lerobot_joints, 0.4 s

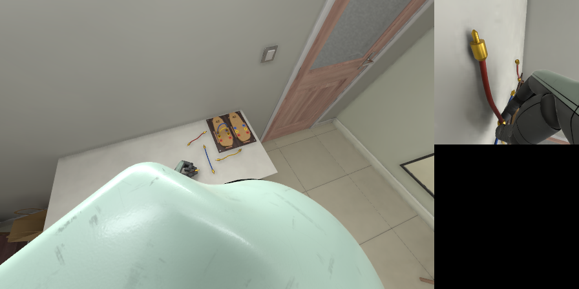R joints -103 -1 87 -62 -92 28, 213 359 854, 68 -47 -57, 56 83 -1, 1, tips 20 42 149, 22 70 151, 8 54 76, -13 51 68. Torso joints 758. Base. Head 43 60. Camera 79 45 1721, 37 34 -87, 68 -74 0
{"j1.pos": -103.0, "j2.pos": -1.1, "j3.pos": 86.6, "j4.pos": -62.4, "j5.pos": -92.2, "j6.pos": 28.3, "grip.pos": 1, "thumb_x.pos": 19.7, "thumb_y.pos": 42.0, "thumb_z.pos": 148.8, "index_x.pos": 21.6, "index_y.pos": 70.3, "index_z.pos": 150.6, "middle_x.pos": 8.0, "middle_y.pos": 53.6, "middle_z.pos": 76.0, "ring_x.pos": -13.4, "ring_y.pos": 50.9, "ring_z.pos": 68.0, "t1.pos": 758.1, "forward.pos": 0.0, "left.pos": 0.0, "turn_left.pos": 0.0, "pan.pos": 42.5, "tilt.pos": 60.1}

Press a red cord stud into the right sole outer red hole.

{"j1.pos": -100.0, "j2.pos": -3.0, "j3.pos": 100.2, "j4.pos": -54.6, "j5.pos": -93.2, "j6.pos": 24.4, "grip.pos": 0, "thumb_x.pos": 20.7, "thumb_y.pos": 51.1, "thumb_z.pos": 146.4, "index_x.pos": 23.1, "index_y.pos": 60.3, "index_z.pos": 147.6, "middle_x.pos": 7.9, "middle_y.pos": 53.7, "middle_z.pos": 75.6, "ring_x.pos": -13.4, "ring_y.pos": 51.3, "ring_z.pos": 67.2, "t1.pos": 758.2, "forward.pos": 0.0, "left.pos": 0.0, "turn_left.pos": 0.0, "pan.pos": 42.5, "tilt.pos": 60.1}
